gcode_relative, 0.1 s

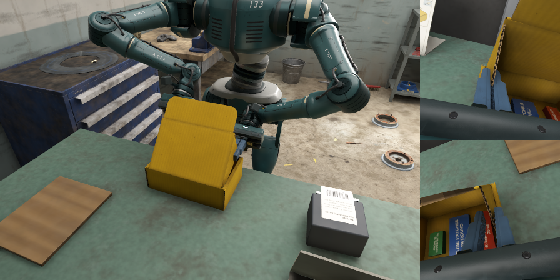R 436 -105 135, 79 -2 -61, -6 -100 -5, 16. L 444 108 116, 100 -1 -9, -1 -100 1, 2. Base. Camera 1074 291 592, -78 -31 -55, -37 93 0

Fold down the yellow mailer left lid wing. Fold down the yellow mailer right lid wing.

T1 G91 G1 X0.0 Y0.0 Z0.0 A0.0 B0.0 C0.0 S18.1
T2 G91 G1 X0.0 Y-0.5 Z0.0 A0.0 B0.0 C0.0 S0.2
